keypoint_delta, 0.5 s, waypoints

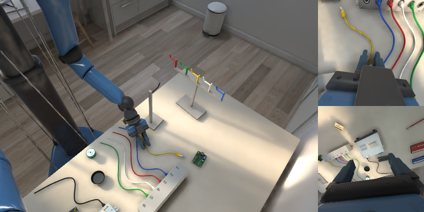R -204 593 16, 8 100 -2, -83 6 -56, 94. L -46 914 432, 40 71 -58, -82 0 -57, 22. Base. Camera 1733, 2 81 59, 100 -2 0

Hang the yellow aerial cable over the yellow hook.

R500500500 L500500500518501512482501487 B500500500
